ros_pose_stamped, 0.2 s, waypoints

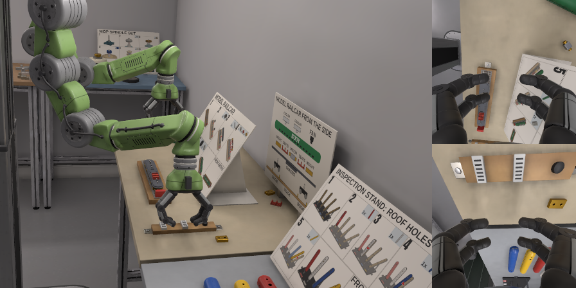R 396 -486 63, -2 -26 -96, 100 -1 -2, 45, tips 18 -31 130, 18 30 131, -18 30 130, -18 -31 130. L 440 104 157, 1 2 -100, 99 14 1, 46, tips 18 31 131, 18 -31 131, -18 -31 131, -18 31 130. Base. Camera 121 -1563 681, 29 90 -33, 96 -27 9
right_pose: {position: {x: 0.3958, y: -0.4858, z: 0.0629}, orientation: {x: 0.704, y: 0.698, z: -0.100, w: 0.088}}
right_gripper: {position: 0.0454}
right_thumb: {thumb_x: 0.0184, thumb_y: -0.0310, thumb_z: 0.1305}
right_index: {index_x: 0.0184, index_y: 0.0304, index_z: 0.1306}
right_middle: {middle_x: -0.0184, middle_y: 0.0303, middle_z: 0.1304}
right_ring: {ring_x: -0.0184, ring_y: -0.0306, ring_z: 0.1303}
left_pose: {position: {x: 0.4397, y: 0.1040, z: 0.1574}, orientation: {x: -0.655, y: -0.756, z: -0.010, w: 0.005}}
left_gripper: {position: 0.0462}
left_thumb: {thumb_x: 0.0184, thumb_y: 0.0313, thumb_z: 0.1307}
left_index: {index_x: 0.0184, index_y: -0.0309, index_z: 0.1308}
left_middle: {middle_x: -0.0184, middle_y: -0.0313, middle_z: 0.1306}
left_ring: {ring_x: -0.0184, ring_y: 0.0307, ring_z: 0.1304}
base: {forward: 0.0000, left: 0.0000, turn_left: 0.000}

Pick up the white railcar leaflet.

right_pose: {position: {x: 0.3917, y: -0.4843, z: 0.0653}, orientation: {x: 0.704, y: 0.697, z: -0.100, w: 0.090}}
right_thumb: {thumb_x: 0.0184, thumb_y: -0.0314, thumb_z: 0.1301}
right_index: {index_x: 0.0184, index_y: 0.0302, index_z: 0.1306}
right_middle: {middle_x: -0.0184, middle_y: 0.0298, middle_z: 0.1306}
right_ring: {ring_x: -0.0184, ring_y: -0.0307, ring_z: 0.1302}
left_pose: {position: {x: 0.4352, y: 0.1056, z: 0.1592}, orientation: {x: -0.655, y: -0.756, z: -0.011, w: 0.003}}
left_thumb: {thumb_x: 0.0184, thumb_y: 0.0311, thumb_z: 0.1299}
left_index: {index_x: 0.0184, index_y: -0.0312, index_z: 0.1303}
left_middle: {middle_x: -0.0184, middle_y: -0.0318, middle_z: 0.1299}
left_ring: {ring_x: -0.0184, ring_y: 0.0305, ring_z: 0.1304}
